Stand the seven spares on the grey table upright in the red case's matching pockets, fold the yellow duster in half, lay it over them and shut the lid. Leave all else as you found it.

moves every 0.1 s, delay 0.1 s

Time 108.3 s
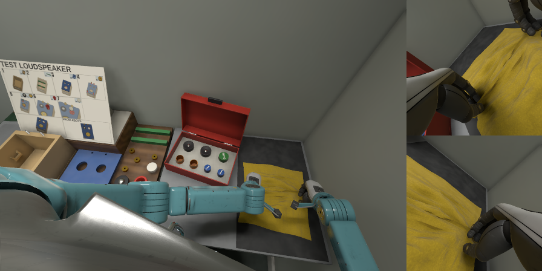C552 R596674309500600501540499592014t515533624i521560625m504563626e579608216 L547674316500600500468500405000t517458622i521441624m504449624e470603282 E524553

hold
Rm500490497 Lt498504502
hold
Ri501509502m500489497 Lm500500501
Ri501509502
R499507496m501488496
hold
Rm501488496
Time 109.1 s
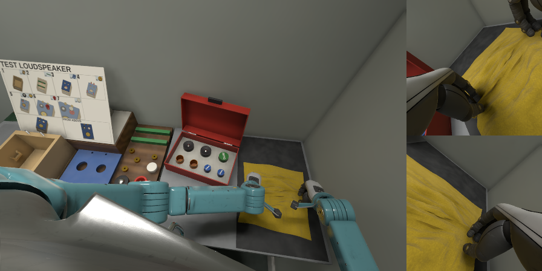C552 R595674309500600501540499592014t515533624i521561626m504563626e579608216 L547674316500600500468500405000t517459623i521441625m504449625e470603283 E524553

Ri500508501
hold
Ri500506501m500495498
Rt500501500i500502501m500496499 Lt498502500i500501500m500501500
Rt500504500i500495500m500500501 Lt499497499i500503499m500502499
Ri500493500m500502501 Lt499492497i500507498m500504498
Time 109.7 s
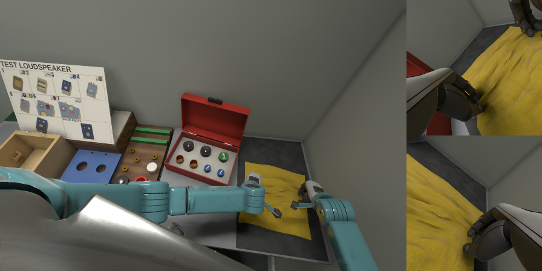C552 R595674309500600501540499592011t515533624i521562626m504557624e579608216 L547674316500600500468500405000t517459623i521441625m504449625e470603283 E524553

Rt500504500i500492499 Lt500487495i500510497m501505498e500499503
Rt500504500i500497499 Lt500487495
Rt500504500 Lm501506498
Rt500505500 L499504499i499507497
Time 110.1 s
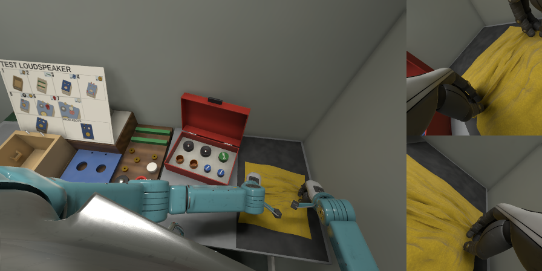C552 R595674309500600501540499591007t516537624i521560627m504557625e579608216 L547674316500600500468500405000t517458623i521444624m504450625e470603284 E524553

Rt500505500
Rt500506500 Lt500487495
Rt500504499i500495499
Rt501510496i499490497m500497499
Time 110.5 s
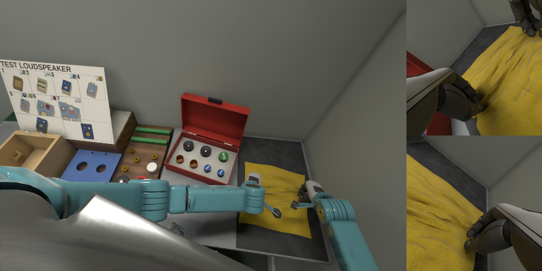C552 R595674309500600500540500591005t515540625i521561626m504558625e579608216 L547674316500600500468500405000t517458623i521444624m504450625e470603284 E524553

Rt501516493i499487495m500495498
R500507498499500500500t502517493i499485495m500494498
hold
Ri499488496 Le500498503
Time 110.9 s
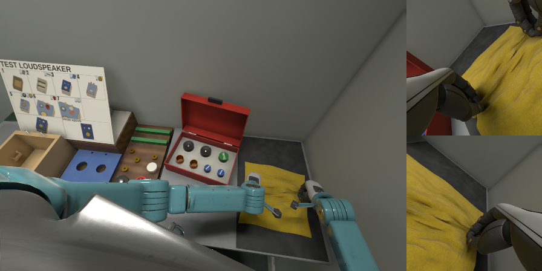C552 R595674309500600501540499591000t516547622i522556625m504557624e579608216 L547674316500600500468500405000t517458623i521444624m504450625e470603284 E524553

hold
Le500498505
R500502496 L499500499
R500497496 L499495499500500500500e496498508
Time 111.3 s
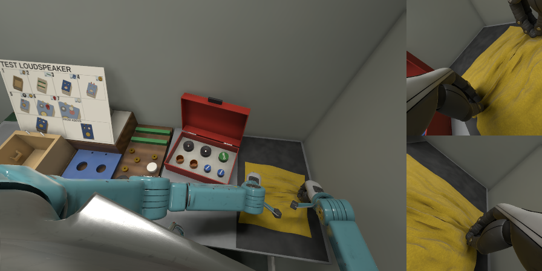C552 R595674309500600501540500592000t515548622i522554625m504557625e579608216 L547674316500600500468500405000t517458623i521444624m504450625e470602285 E524553

R500489497502500499500 L499487498504500499500e493499506
R500482498507500497500 L500481498508500497500i500508497m500506497
R499481498509500496500 L499482498509500497500
R499485499508500496500 L500485499508500497500
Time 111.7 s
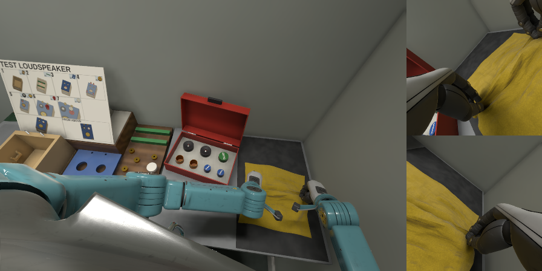C552 R595668308503600508540492591000t515548622i522554625m504557625e578609211 L546668316503600509468510406000t517458623i521444624m504450625e466602287 E524553

R500491500505500498500 L500491500
L500496500
hold
R500500500
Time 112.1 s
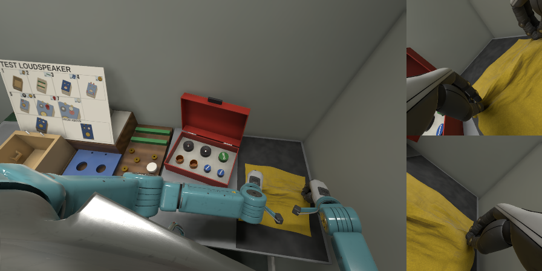C552 R595666308505599512540487591000t515548622i522554625m504557625e577609208 L546665315504599513468514406000t517458623i521444624m504451625e465603287 E524553

hold
R500496501501500499500 L500496501501500500500
R500486502502500499500 L500487502502500499500
R499474504503500499500 L500474504503500499500
R499461506504500498500 L500461506504500499500e493496512
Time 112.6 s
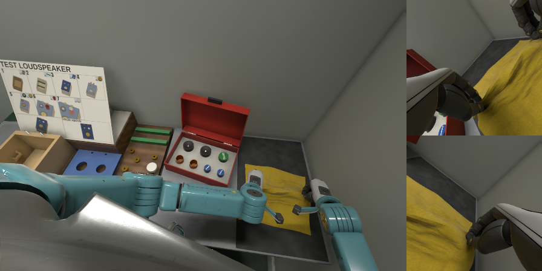C552 R595662308506599514540485590000t515548622i522554625m504557625e578609207 L546661316505599515469516406000t517458623i521444624m504451625e463602288 E524553

R500452507505500497500 L500453508505500498500e494494515
R500447508506500497500 L500449508506500498500e495493514
R500447509506500497500 L499448508506500498500e498492513
R500449509505500497500 L500449508506500499500e500492513
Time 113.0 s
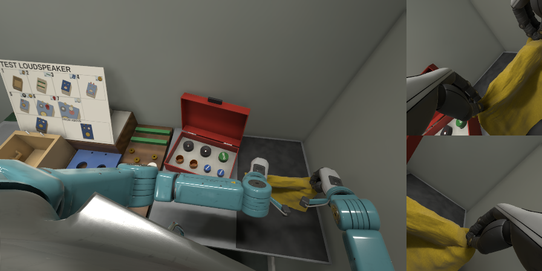C552 R595644311509597521539478589000t515548622i522554625m504557625e579608207 L546644319508597521469522408000t517458623i521444624m504451625e461600293 E524553

R500454508505500498500 L500456507505500499500e502492512
R500465505504500499500 L500467506504500499500
R500478503503500499500 L500479503503500499500
R499490502 L500490501
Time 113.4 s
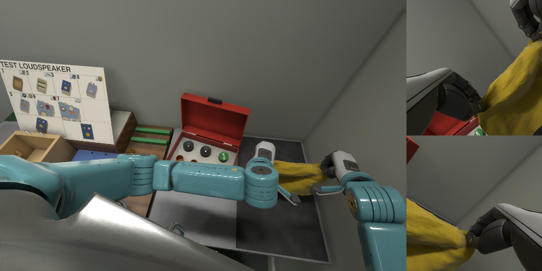C552 R595625315512595527538470587000t515548622i522554625m504557625e581608210 L546626322510596528469530410000t517458623i521444624m504451625e462597298 E524553

L500497500
hold
hold
hold
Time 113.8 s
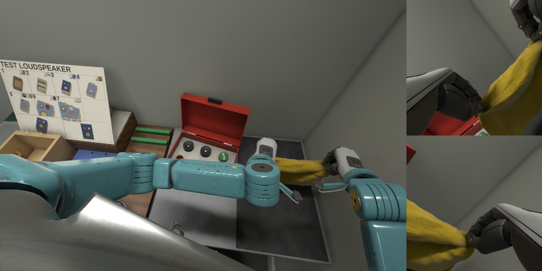C552 R595623315513595529538469587000t515548622i522554625m504557625e581607211 L546623323510595529469531410000t517458623i521444624m504451625e462597298 E524553

hold
hold
hold
hold
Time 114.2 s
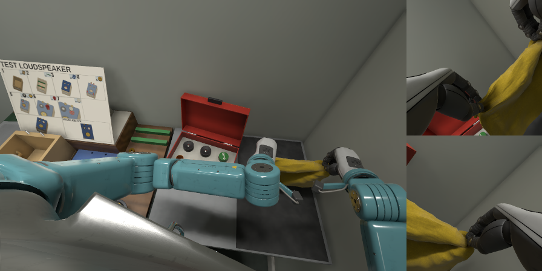C552 R595623315513595529538469587000t515548622i522554625m504557625e581607211 L546623323510595529469531410000t517458623i521444624m504451625e462597298 E524553

hold
hold
hold
hold
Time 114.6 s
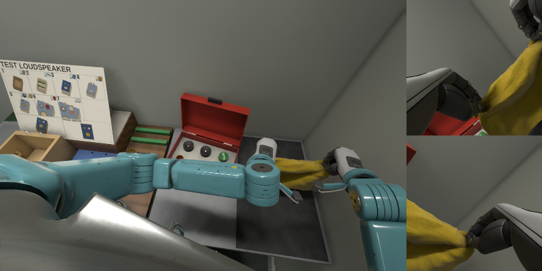C552 R595623315513595529538469587000t515548622i522554625m504557625e581607211 L546623323510595529469531410000t517458623i521444624m504451625e462597298 E524553

hold
hold
hold
hold
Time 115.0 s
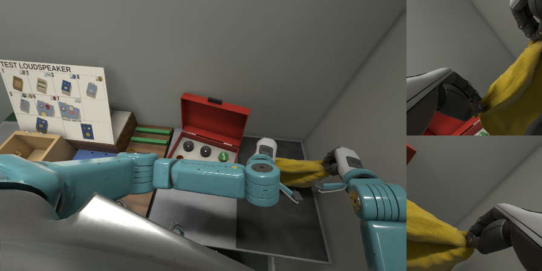C552 R595623315513595529538469587000t515548622i522554625m504557625e581608211 L546623323510595529469531410000t517458623i521444624m504451625e462597298 E524553

hold
hold
hold
hold
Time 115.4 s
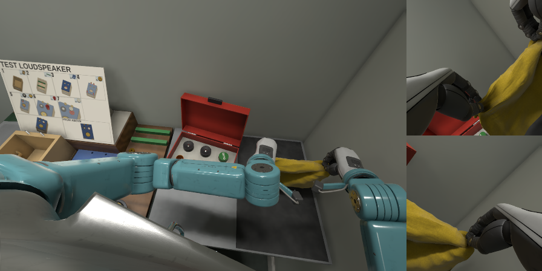C552 R595623315513595529538469587000t515548622i522554625m504557625e581608211 L546623323510595529469531410000t517458623i521444624m504451625e462597298 E524553

hold
hold
hold
hold
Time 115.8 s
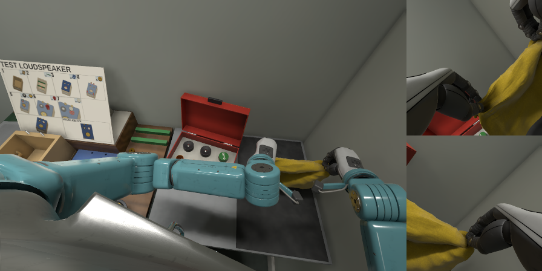C552 R595623315513595529538469587000t515548622i522554625m504557625e581608211 L546623323510595529469531410000t517458623i521444624m504451625e462597298 E524553

hold
hold
hold
hold
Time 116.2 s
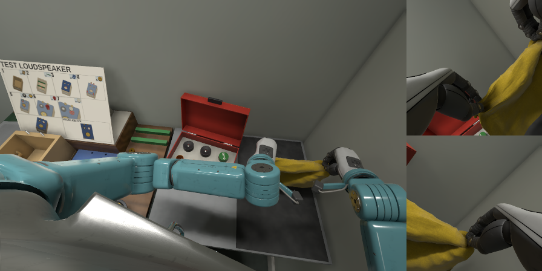C552 R595623315513595529538469587000t515548622i522554625m504557625e581608211 L546623323510595529469531410000t517458623i521444624m504451625e462597298 E524553

hold
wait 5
R491500505 L492500507
R481500511501499499500 L482500514501501499500
R469500518503498498500 L470500522503502499500
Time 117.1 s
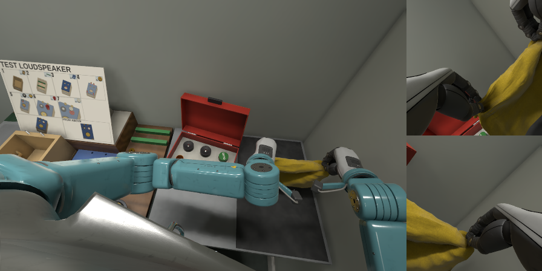C552 R593623316512595529538469587000t515548622i522554625m504557625e580608212 L545623324510595529469531410000t517458623i521444624m504451625e461597299 E524553

R461499523504498498500e485503518 L462500528504502499500e456494515
R456499526504498499500e496499522 L458500531504502499500e450490515
R455500527504497499500e504495525 L457501533503502498500t500487495e448487512
R455501527504497499500e505493528 L457501533503502498500e449485508
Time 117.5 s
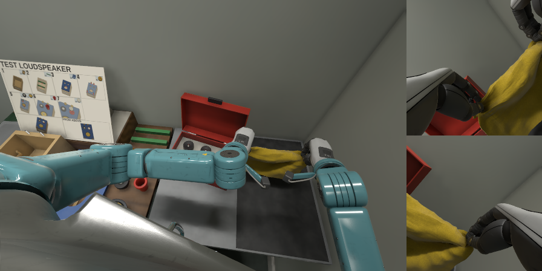C552 R578622325514593533535464586000t515548622i522554625m504557625e575609219 L531623334513593534467536413000t517458623i521444624m504451625e444595304 E524553

R454501526504497499500e504491531 L457500532504503499500e450482505
R455500526504497499500e495492531 L457500532504503499500e452480503
R455500526504497499500e482495528 L457501532504502498500e455478501
R454500526504497499500e472497526 L457501532504502498500
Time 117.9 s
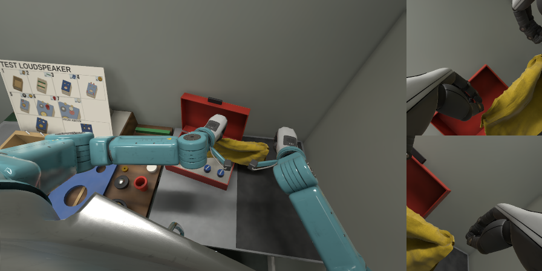C552 R559623336514591539531458586000t515548622i522554625m504557625e575606232 L513623348516591538465541416000t517457623i521444624m504451625e422587306 E524553

R454500526504497499500e469495525 L457500533504502499500
R455500526504497499500e474491527 L457500533503503499500
R457500525504497499500e484485531 L458501532503503498500
R465505521503498499500e493483530 L464505527503502498500
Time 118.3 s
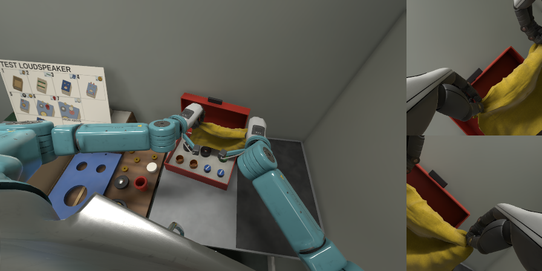C552 R540623348514588545527453584000t515548622i522554625m504557625e564603243 L495623362519589542463546419000t517457623i521444624m504451625e406577305 E524553

R475511516503498499500e497485524 L472509521503501499500
R486518510503499499500e500489516 L484515514503501499500
R494522505e502493509 L493521508503500499500
R498523501502500500500e503496505 L498524502502500499500
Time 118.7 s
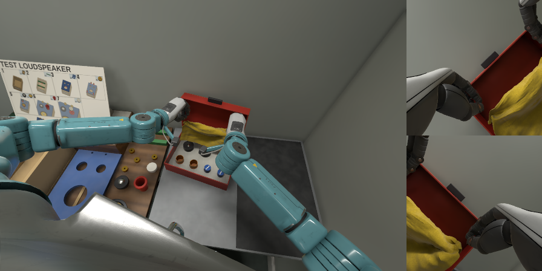C552 R528627355515586549524449582000t515548622i522554625m504557625e561597253 L482626372522586545462550422000t517457623i521444624m504451625e399573302 E524553

R499523497502500500500e503497503 L498524499502500499500
R497523490502500500500e505498501 L497523491502500499500
R494522483e506499499 L495523484502500499500
R493521479501499500500e506500499 L493522480
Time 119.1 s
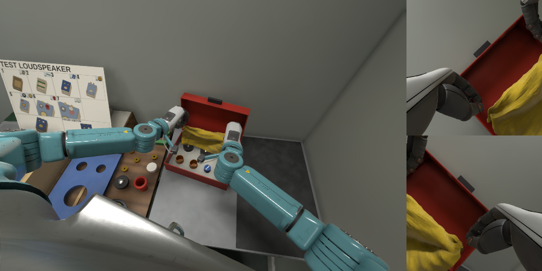C553 R527638353515584552524446581000t515548622i522554625m504557625e563595255 L481638370524584548463554424000t517457623i521444624m504451625e401580297 E524553

R492521478501499500500e503503496 L492521478502500499500
R492521478502500499500e498507491 L491521477
R492521478e495510488 L491521477501500499500
R492520478501500500500e494510488 L491520478502500499500
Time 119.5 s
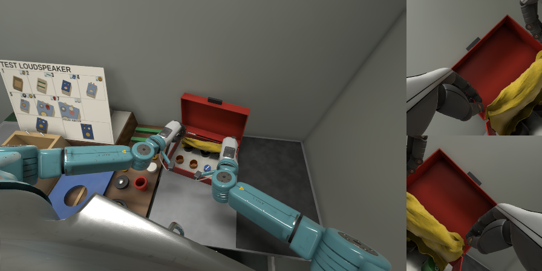C552 R524646345516583554523444580000t515548622i522554625m504557625e563597253 L478646362525583550463556425000t517457623i521444624m504451625e400583292 E524553

R492520478501500500500e493509488 L492520478
R492519479501500499500e492508489 L493520479501500500500
R492517481501500499500 L493519480501500500500
R493516483501500500500 L493516482501500499500
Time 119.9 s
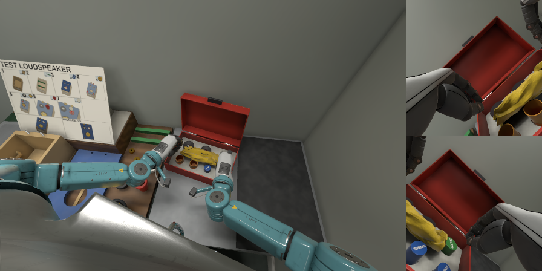C552 R521654336516582555523443579000t515548622i522554625m504557625e561601248 L475654353525582551464557427000t517457623i521444624m504451625e399587287 E524553

R495513486501500500500 L494513486
R497507492 L497508492
R499503497
hold
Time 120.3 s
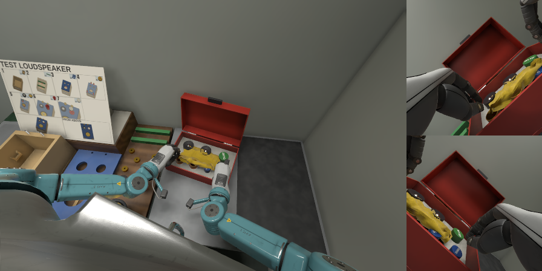C552 R519659330517581556522441578000t515548622i522554625m504557625e558603244 L473659347526581552464559427000t517457623i521444624m504451625e399589283 E524553

hold
L500500500
Rt502508497i499493497m501497499 Lt500491496i499505498m500503498
Rt501494500i499503499m501504500 L500500499t499505499i500495500m500490500
Rt500480502i500513500m500512500 Lt498520501i500483501m500481500
R500499499t500476502i500516500m500515500 Lt498526502i500479502m500477501
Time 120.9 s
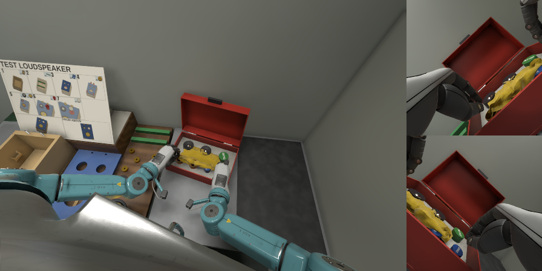C552 R519659330516581556522441578000t515545622i521556625m504558625e558603244 L473659347526581552464558427000t517459622i521442624m504446625e399589283 E524553

Rt500479502i500514501 Li500484501m500484500
Rt500489501 Lm500489500
Rt500496500
Lt500504500i500499500
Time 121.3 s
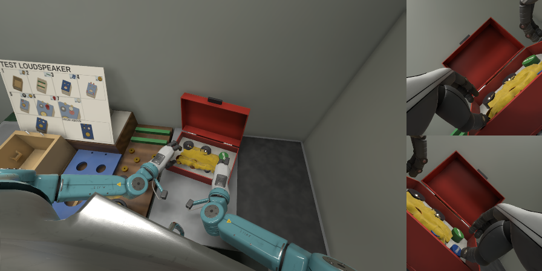C552 R519659330516581556522441578034t515522625i521572625m504572625e558603244 L473659347526581552464558427041t515481625i521423625m504425625e399589283 E524553

L499501500501500500500
Lt500505500
Lt499506500
hold
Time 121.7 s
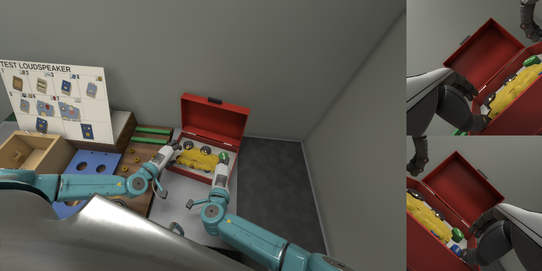C552 R519659330516581556522441578035t515522624i521572625m504572625e558603244 L472659347526581553464559428043t516481624i521423625m504423625e399589283 E524553

Lt499506500
R499500499 L499501498t499506500
R499498498 L498500497t499506500
R499497497 L498499495t499506500
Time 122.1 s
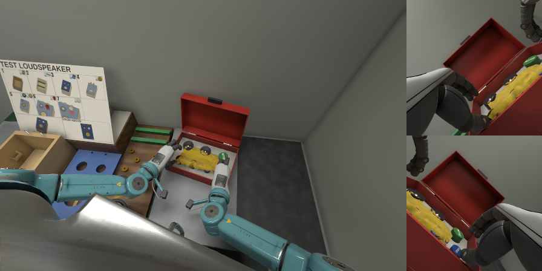C552 R518659329516581556522441578035t515522624i521572625m504572625e559603244 L472659347526581553464559427045t515483624i521423625m504423625e399588283 E524553

R498495493 L497495491
R495490487 L495490485t499506500
R495485482 L494483481
R497481479500501500500 L497477480499499500500
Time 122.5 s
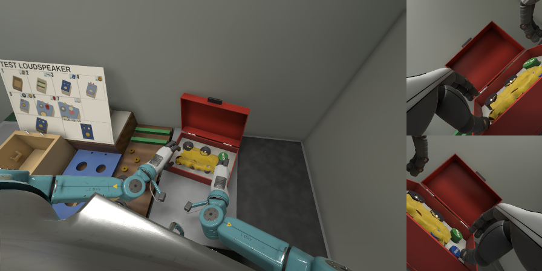C553 R517656326516581556522441578035t515522624i521572625m504572625e560604242 L471656343526581553464559428046t515484624i521423625m504423625e396587282 E524553

R505480484498503501500e514501493 L506470490t501500500
R517482494493508504500e515499499 L519466506498498501500t501496500
R527485503490511505500 L530463518498497502500
R532486507489512506500 L535462523497497501500
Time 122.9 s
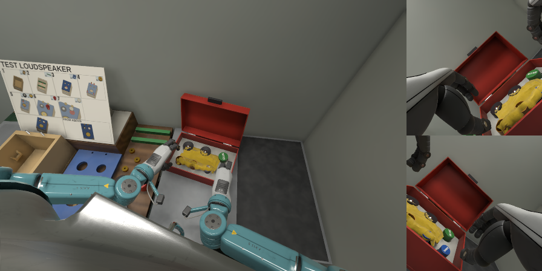C552 R520649320517584552528445579035t515522624i521572625m504572625e566604240 L474645340525582552465557426049t515487624i521423625m504423625e392582282 E524553

R534486508489512506500 L535462524497498501500t500498500e519504523
R535486509489512506500 L534462523497498501500e523504526
R535486510489512505500 L535462523497497501500e527506526
R536487509489512505500 L535463524497497501500e531506526
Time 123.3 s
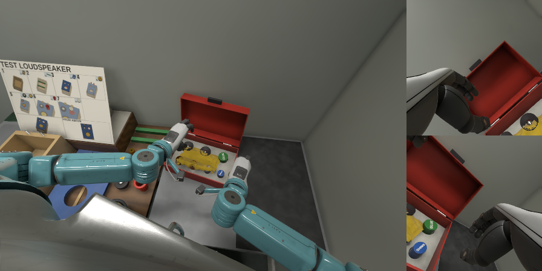C552 R534643323517592534546462580035t515522624i521572625m504572625e572603241 L488629349521584549467554422046t515484624i521423625m504423625e400584291 E524553

R531488507490510505500 L533465525498498502500e533504527
R524490506492508504500 L530470526498498501500e533502525
R516494504495505502500 L526478528498498501500e531500522
R507497502498503501500 L520487531e526497518
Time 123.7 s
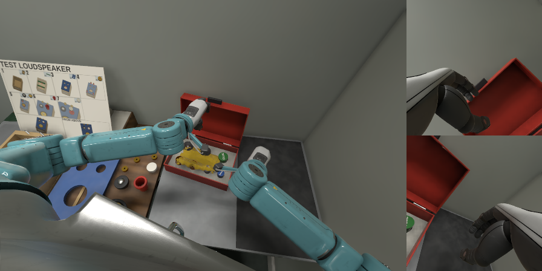C552 R547638325514598517561478576035t515522624i521572625m504572625e576600244 L503613361517587546470550419046t515484624i521423625m504423625e417586305 E524553

L516495532
R499500500500500500500 L513500531
L509506525
L505514516
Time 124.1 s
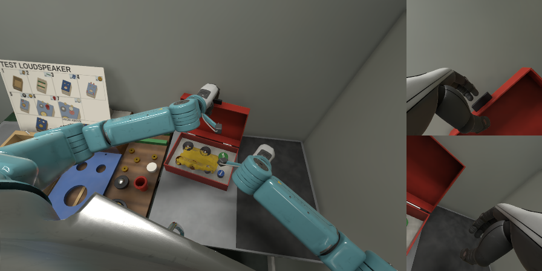C552 R548637325513598516562479576035t515522624i521572625m504572625e576600245 L509611373516587546470549418046t515484624i521423625m504423625e423585309 E524553

L502517507
R500500500 L501516501
L500511499
L500508499
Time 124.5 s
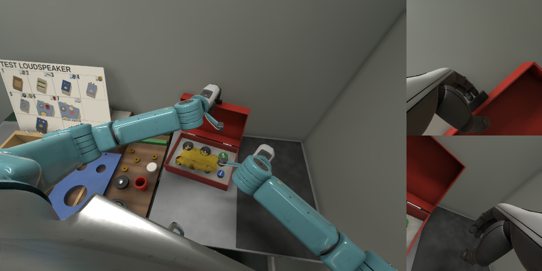C552 R548637326513598516562479576035t515522624i521572625m504572625e576600245 L511617377517587546470549418047t515484624i521422626m504422625e426587309 E524553

hold
hold
Li500502500
Rt500503500i500497500m500498500 L499499499t500498500i500501500m500503500
Rt500505500i500495500m500496500 L498497495499500500500t500492500m500508500
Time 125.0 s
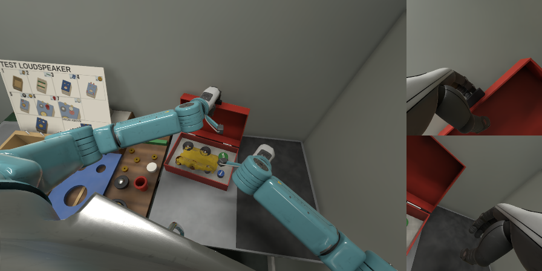C552 R548637326513598516562479576034t515523624i521571625m504572625e576600244 L511619377517587546470549418045t515483624i521422626m504423625e426587308 E524553

Rt500505500i500495500 L496496491498499500500t500488500m500512500
Rt500504500i500495500m500496500 L495495488496499501500t500489500m500499500
Rt500504500i500495500m500496500 L495494485495500502500t500490500e492494503
Rt500504500i500495500m500496500 L494494482494500503500t500499499i500504499m500502499
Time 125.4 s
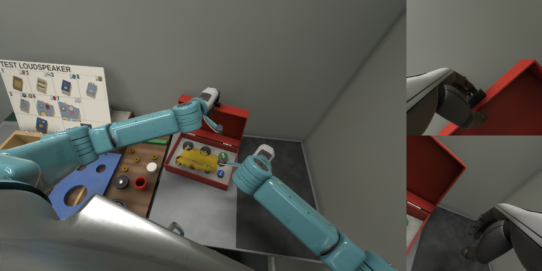C552 R548637326513598516562479576024t515528624i521566625m504567625e576600245 L509617373516589543470545416032t515472624i521423626m504428626e425587308 E524553

Rt500504500i500495500m500496500 L492496479495500502500t501490496i500511498m501511497
Rt500504500i500495500m500496500 L491498477496500501500t502479491i499519496m501516496
Rt500504500i500495500m500496500 L490500475t503472487i499521494m501514495
Rt500504500i500495500m500496500 L490502473502500499500t503476489m500512496
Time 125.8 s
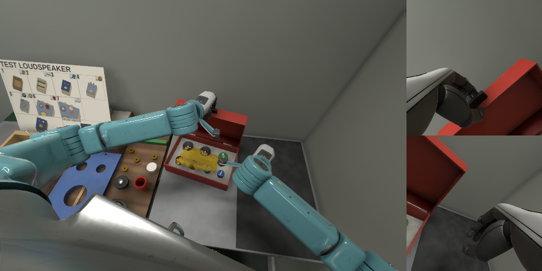C552 R548637326513598516562479576012t516533624i521559626m504562625e576600245 L505616362513592536469539413016t516464622i520434624m505433624e419586306 E524553

Rt500504500i500494500m500496500 L490505472506500498500t503474488i500517495m500513496
Rt499504500i500494500m500496500 L489508470509500497500t503472487e483507480
Rt499504500i500494500m500496500 L488513467510500497500t503479490i500514495m500511497e482508477
Rt500504500m500496500 L488516466512500496500t502479490i499516494m500512496e483510473
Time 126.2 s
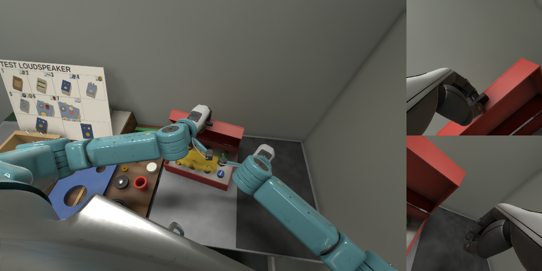C552 R548637326513598516562479576003t515537624i521553626m504558625e576600245 L501618352516588545470548417004t517457620i521439623m504438623e414588300 E524553

Rt500504500m500495500 L487519466513500495500t503478489
Rt500505500m500495500 L487523468515500495500t503475488m501512496
Rt500504499i500497499m500499500 L488526470516499494500t503475488i500514495
Rt502515495i499490496m500496498 L489528472516499494500t502477489i500513496m501511497
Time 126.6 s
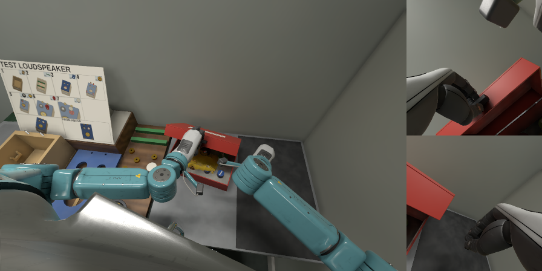C553 R548637326513598516562479576000t515541625i521551626m504552625e576600244 L497627339522576562474565429004t516459621i520440623m504440624e407593288 E524553

Rt501508497i499494498m500499499 L490530474516500494500t502480491i500511497m500510497e504512477
R500500500t501503499i499497499m500500499 L491532477516500494500t501484493i500508497m500508497e510513482
R498500500m500501500 L492533479515500495500t501488496i501504499m500506498e516515484
R490499500500496500500i500497499 L493533482513499496500t500492498i501500500m500504499e519515486
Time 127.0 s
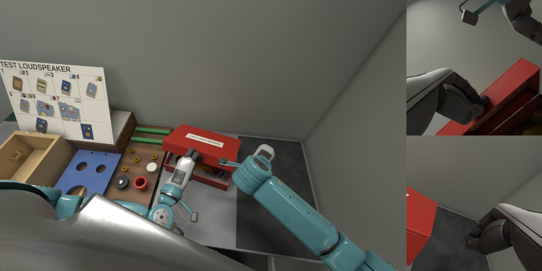C553 R548638326513598516562479576000t514542624i521551626m504552624e576599244 L493639329528557577481582446005t516461622i520441623m504441625e409598277 E524553

R480497500499492500500t501503499 L494531486510499496500t500495498i501498500m500502499
R469495500498488501500 L495529490508500496500t499498499i500497501m500502499
R461494500498485501500 L497526493507500497500t499500499i500497501m500502499
R458494500498483501500e491496509 L498520497506499498500t499497499i500499500
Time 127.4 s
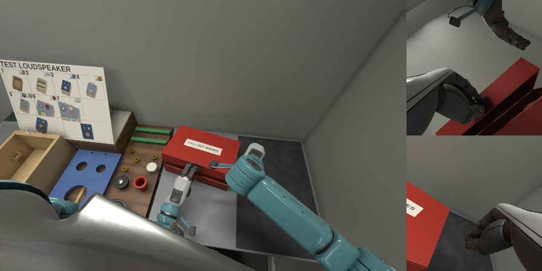C552 R536636326510598516549481585000t514541624i522550626m504552624e573599246 L491652323532542585486591461009t516463623i521438625m504440625e420605272 E524553

R457494500498482501500e491495511 L499514499504499499500t500492497i500503499m500504499
R458495500498482501500i500499499e490495510 L500508500t501487495i500505498m500504498
R459497500498483501500e488497509 L500504500501500500500t501486494i500506498m500505498
R466505500498486501500e489498506 L499501500500500500500t501486495
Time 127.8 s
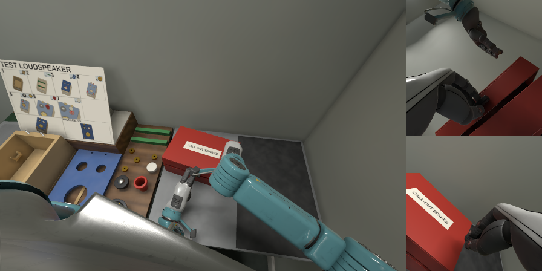C552 R520634326506599515528484594000t514541624i522549625m504552624e570598250 L491656323531538587487593464007t516462623i521440624m504440625e425607271 E524553

R476515501498490501500t501503498 Lt501485494i499506498m501507497
R487523500499495501500 Lt502483493m501508497
R495527500 Li499507498
R499524500i500501500 Li500506498
